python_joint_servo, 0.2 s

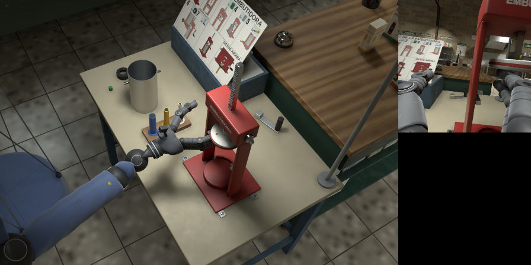R joints 60 46 -98 101 45 -12 146, 929 -100 237, 84 51 20, 50 -86 7, 137, tips 0 -80 177, 15 80 178, -15 79 178. Torso joints 694. Base. Camera 847 -966 1387, 5 58 -81, 100 0 5
arm.servo_j([1.047, 0.805, -1.704, 1.765, 0.792, -0.205, 2.551])
arm.gripper.move(0.137)
arm.move_thumb(0.000, -0.080, 0.177)
arm.move_index(0.015, 0.080, 0.178)
arm.move_middle(-0.015, 0.079, 0.178)
torso.move(0.694)
base.move(0.000, 0.000, 0.000)

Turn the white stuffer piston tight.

arm.servo_j([1.048, 0.817, -1.709, 1.773, 0.800, -0.194, 2.513])
arm.gripper.move(0.133)
arm.move_thumb(0.000, -0.081, 0.177)
arm.move_index(0.015, 0.072, 0.179)
base.move(0.000, 0.000, 0.001)
